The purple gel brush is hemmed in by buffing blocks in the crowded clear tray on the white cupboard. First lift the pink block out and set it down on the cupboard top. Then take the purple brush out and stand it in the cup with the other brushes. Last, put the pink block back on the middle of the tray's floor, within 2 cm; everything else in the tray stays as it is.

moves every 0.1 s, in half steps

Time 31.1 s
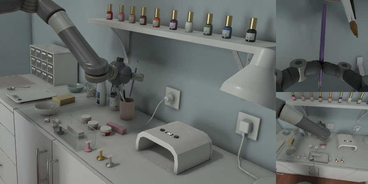C517 R502587594550525583415497552000t500487659i530609669m500510660r470609669e397507569

R500544498e510536500
R500550498
R496554498
R496554496
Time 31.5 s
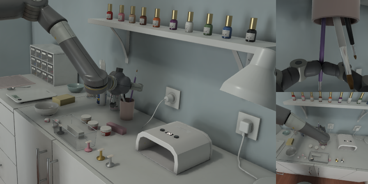C517 R502598593550525583415497552000t500487659i530610668m500510660r470610668e399515569

R498552494
R498548496
R496542498
R498532498
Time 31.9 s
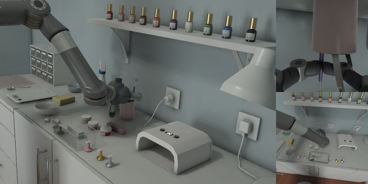C517 R501608592550525583415497552000t500487659i530610668m500510660r470610668e402522567

R498522498
R500512498t500501499m500498499
Rt500501500m500499500
Rt500499500m500501500
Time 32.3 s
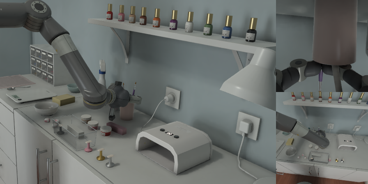C517 R501611592550525583415497552000t500487659i530610668m500510660r470610668e403525566

Rt500497500m500503500
Rt500495500m500504500
Rt500494500i500506496m500507500r500506496
Ri500510493r500510493
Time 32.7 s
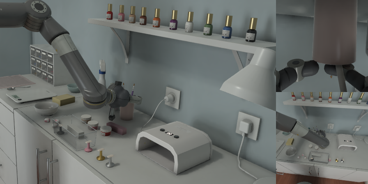C517 R501610592550525583415497553010t500482659i530613666m500515660r470613666e403525567

Rt500497499i500511492r500511492
Ri500508494r500508494
Ri500505496r500505496
hold
Ri500501499r500501499
hold
